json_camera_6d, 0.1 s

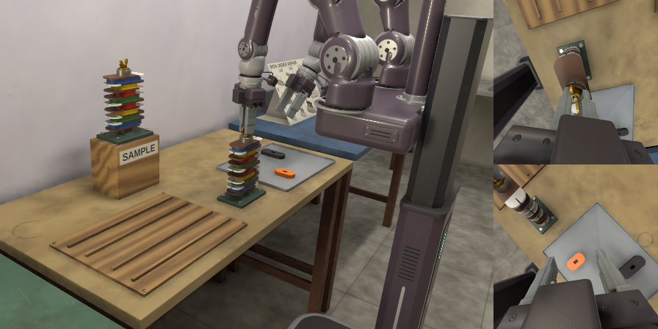R 127 -176 1459, -51 86 11, -40 -34 85, 65. L 0 -102 1265, -7 93 36, -52 -34 78, 17. Base. Camera 1347, 7 -93 -35
{"right": {"position": [0.127, -0.176, 1.459], "rotation": [-0.766, -0.390, -0.511, -0.396, -0.340, 0.853], "gripper": 0.065}, "left": {"position": [0.000, -0.102, 1.265], "rotation": [-0.850, 0.132, -0.510, -0.522, -0.343, 0.781], "gripper": 0.017}, "base": [0.000, 0.000, 0.000]}

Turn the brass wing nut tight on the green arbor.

{"right": {"position": [0.127, -0.176, 1.460], "rotation": [-0.766, -0.390, -0.511, -0.396, -0.340, 0.853], "gripper": 0.065}, "left": {"position": [0.002, -0.102, 1.265], "rotation": [-0.879, 0.113, -0.463, -0.472, -0.347, 0.811], "gripper": 0.000}, "base": [0.000, 0.000, 0.000]}
